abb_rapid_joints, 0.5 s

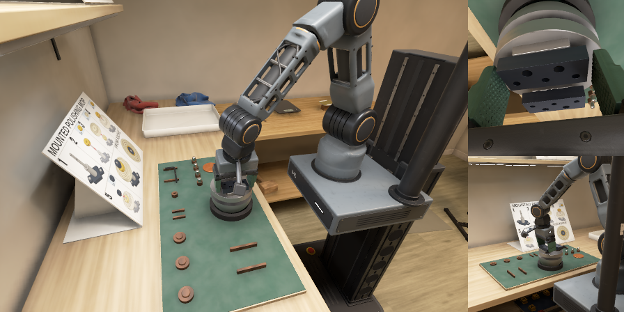R joints -17 17 120 -16 48 -64, 425 70 121, 0 -21 -98, 100 3 -1, 82. Torso joints 532. Base. Camera 552 580 526, -20 -83 -52, -97 22 2
MoveAbsJ [-16.8,16.7,120.0,-15.9,48.0,-63.6], vmax, fine, tool0;
g_MoveTo 81.5;
Set_torso [532.1];
Set_base [0.0,0.0,0.0];

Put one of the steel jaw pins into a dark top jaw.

MoveAbsJ [-16.7,15.3,119.5,-15.3,50.0,-63.9], vmax, fine, tool0;
g_MoveTo 40.9;
Set_base [0.1,0.0,0.0];
